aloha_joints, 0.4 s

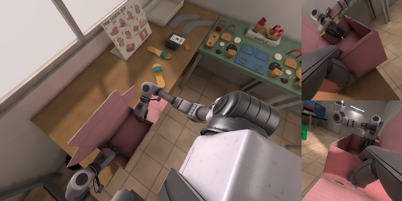R joints -1 16 88 -109 102 99, 308 -139 861, -29 29 -91, 2 96 30, 0, tips 15 39 123, 21 51 124, 5 53 124, -11 53 122, -29 50 110. L joints -4 14 103 -128 95 98, 335 139 856, 0 -1 -100, 0 100 -1, 15, tips 14 -38 124, 22 -68 124, 5 -69 123, -13 -69 121, -33 -68 109. Torso joints 503. Base. Camera 191 -46 1591, 20 -30 -93, -83 -56 0
[-0.064, 0.242, 1.803, -2.235, 1.664, 1.711, 0.16, 0.014, -0.038, 0.124, 0.022, -0.068, 0.124, 0.005, -0.069, 0.123, -0.013, -0.069, 0.121, -0.033, -0.068, 0.109, -0.012, 0.282, 1.536, -1.899, 1.776, 1.725, 0.00, 0.015, 0.039, 0.123, 0.021, 0.051, 0.124, 0.005, 0.053, 0.124, -0.011, 0.053, 0.122, -0.029, 0.050, 0.110, 0.503, 0.000, 0.000, 0.000]

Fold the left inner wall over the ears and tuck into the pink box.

[-0.072, 0.267, 1.773, -2.145, 1.629, 1.694, 0.00, 0.020, -0.069, 0.108, 0.023, -0.057, 0.121, 0.005, -0.065, 0.123, -0.014, -0.066, 0.120, -0.034, -0.068, 0.109, -0.016, 0.279, 1.521, -1.897, 1.774, 1.724, 0.00, 0.019, 0.067, 0.111, 0.019, 0.032, 0.114, 0.005, 0.036, 0.113, -0.011, 0.048, 0.120, -0.029, 0.051, 0.110, 0.503, 0.000, 0.000, 0.000]
